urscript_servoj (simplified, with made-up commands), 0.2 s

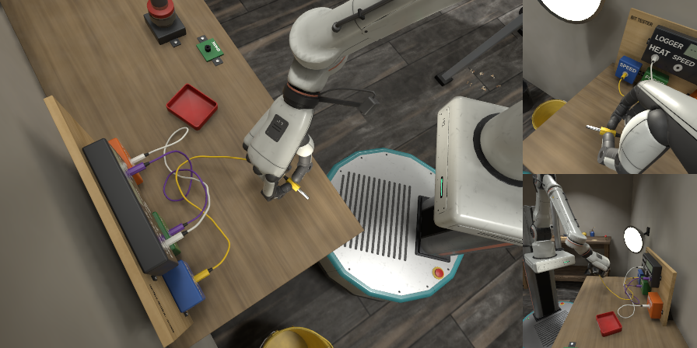R joints -2 25 118 -110 -54 106, 501 172 87, -33 14 -93, 57 82 -8, 0, tips 25 51 154, 26 79 156, 9 64 89, -15 61 80, -31 59 72. Torso joints 529. Base. Camera 574 399 745, -1 -34 -94, -97 -21 9
servoj([-0.0337, 0.4285, 2.0537, -1.9184, -0.9453, 1.8418])
rq_move(255)
set_thumb([0.025, 0.051, 0.154])
set_index([0.026, 0.079, 0.156])
set_middle([0.009, 0.064, 0.089])
set_ring([-0.015, 0.061, 0.080])
set_little([-0.031, 0.059, 0.072])
set_torso([0.529])
set_base([0.000, 0.000, 0.0000])

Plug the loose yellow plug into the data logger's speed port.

servoj([-0.0461, 0.3532, 2.1132, -1.9131, -0.8201, 1.9078])
set_thumb([0.026, 0.066, 0.146])
set_index([0.029, 0.065, 0.148])
set_ring([-0.015, 0.062, 0.079])
set_little([-0.030, 0.059, 0.072])
set_base([0.000, 0.000, -0.0001])
